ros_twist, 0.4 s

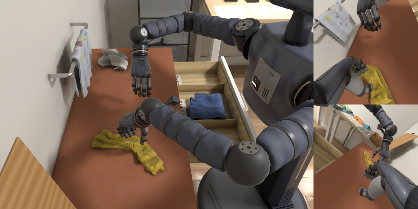R 467 -236 842, 2 14 -99, 13 98 15, 36, tips 15 21 124, 21 72 125, 4 72 125, -12 73 121, -28 75 109. L 547 -28 808, 0 1 -100, -41 91 1, 40, tips 14 -20 124, 21 -74 125, 4 -75 125, -12 -75 121, -28 -77 109. Base. Camera 671 697 1550, -20 -75 -63, -97 25 0

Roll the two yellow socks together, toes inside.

right_twist: {linear: {x: 0.000, y: 0.000, z: 0.000}, angular: {x: 0.00, y: 0.00, z: 0.00}}
right_gripper: {position: 0.036}
right_thumb: {thumb_x: 0.000, thumb_y: 0.000, thumb_z: 0.000}
right_index: {index_x: 0.000, index_y: 0.000, index_z: 0.000}
right_middle: {middle_x: 0.000, middle_y: 0.000, middle_z: 0.000}
right_ring: {ring_x: 0.000, ring_y: 0.000, ring_z: 0.000}
right_little: {little_x: 0.000, little_y: 0.000, little_z: 0.000}
left_twist: {linear: {x: -0.028, y: 0.065, z: 0.028}, angular: {x: -0.36, y: -0.15, z: 0.00}}
left_gripper: {position: 0.040}
left_thumb: {thumb_x: 0.000, thumb_y: 0.000, thumb_z: 0.000}
left_index: {index_x: 0.000, index_y: 0.000, index_z: 0.000}
left_middle: {middle_x: 0.000, middle_y: 0.000, middle_z: 0.000}
left_ring: {ring_x: 0.000, ring_y: 0.000, ring_z: 0.000}
left_little: {little_x: 0.000, little_y: 0.000, little_z: 0.000}
cmd_vel: {linear: {x: 0.000, y: 0.000}, angular: {z: 0.000}}
